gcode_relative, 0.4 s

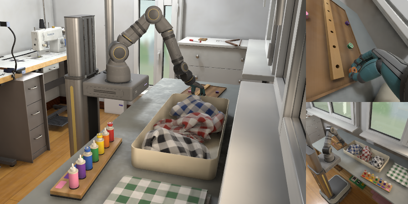R 473 163 28, 4 3 -100, 84 53 5, 13, tips 13 26 105, 20 51 105, 5 52 105. Base. Camera 724 -1535 580, -27 91 -32, 95 30 2

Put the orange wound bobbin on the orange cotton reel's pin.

G91 G1 X-0.8 Y0.3 Z18.4 A0.0 B-0.1 C-0.5 S0.0
